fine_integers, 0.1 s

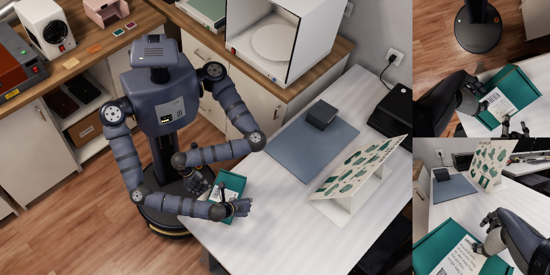R 489 140 886, -52 27 -81, 47 88 -1, 27, tips 15 17 125, 15 76 125, 6 43 74, -10 40 66, -21 39 60. L 375 33 909, 62 54 -57, 50 29 81, 21, tips 15 -29 124, 21 -64 126, 4 -65 126, -12 -65 122, -28 -67 109. Base. Camera 1079 -300 2418, -51 24 -82, 45 89 -1
48932,13976,88598,-6188,-24444,-1929,2735,1526,1748,12459,1541,7631,12511,626,4335,7449,-957,4004,6646,-2143,3911,5972,37506,3254,90931,11674,22380,12272,2102,1466,-2877,12439,2141,-6433,12559,364,-6525,12565,-1217,-6513,12155,-2791,-6701,10879,0,0,0

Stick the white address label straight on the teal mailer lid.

49040,13956,88021,-6177,-24487,-1987,2438,818,2077,12376,1544,7636,12509,625,4336,7474,-962,4046,6623,-2114,3877,6000,37648,3307,90818,11680,22395,12258,2072,1463,-2888,12439,2143,-6425,12561,356,-6498,12592,-1213,-6496,12150,-2772,-6636,10960,7,1,-3
